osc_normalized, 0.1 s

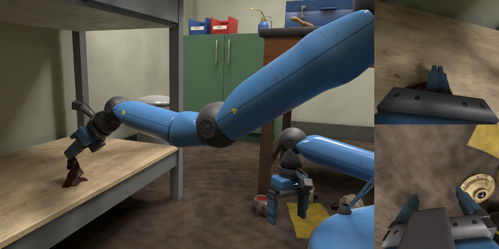R 432 90 156, 0 0 -100, 0 -100 0, 94. L 720 661 322, 52 57 -63, 74 -68 0, 3. Camera -259 666 590, 92 -35 -19, -36 -93 1

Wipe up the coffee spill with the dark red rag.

[0.000, 0.000, 0.000, 0.000, 0.000, 0.000, -1.00, -0.045, 0.044, 0.101, 0.002, -0.003, 0.022, 0.95]
